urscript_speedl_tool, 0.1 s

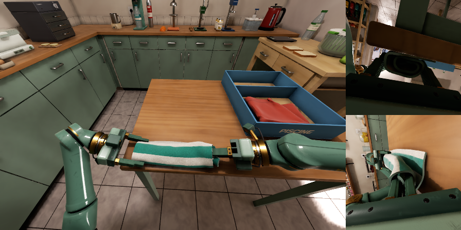R 112 354 172, -89 42 19, 45 88 18, 9. L -104 373 186, 94 34 -4, 4 2 100, 74. Base. Head 3 46. Camera 396, 0 72 70, 100 0 0

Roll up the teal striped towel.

speedl(in_tool([0.000, 0.000, 0.000, 0.00, 0.00, 0.00]), a=5) # right
rq_move(242) # right
speedl(in_tool([0.000, -0.010, 0.000, 0.00, 0.00, 0.00]), a=5) # left
rq_move(97) # left
set_base([0.000, 0.000, 0.00])
set_head([0.00, 0.00])
